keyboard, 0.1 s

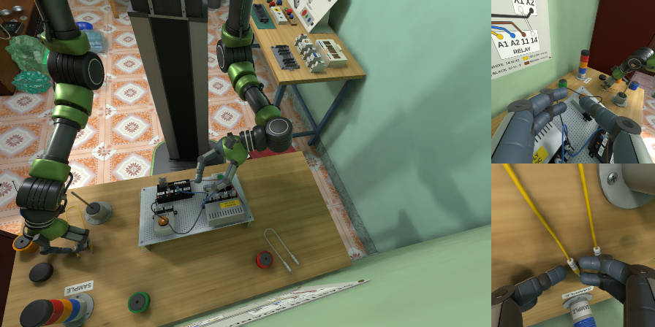R -412 795 123, 34 88 -32, 92 -23 33, 14, tips 0 -16 130, 12 15 131, -12 15 131. L -34 553 261, -60 35 -72, -77 0 64, 16, tips 0 17 146, 12 -16 146, -12 -16 147. Base. Camera 801, 12 86 51, 99 -13 0

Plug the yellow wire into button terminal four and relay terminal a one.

R> x10 thumb 0 2 0
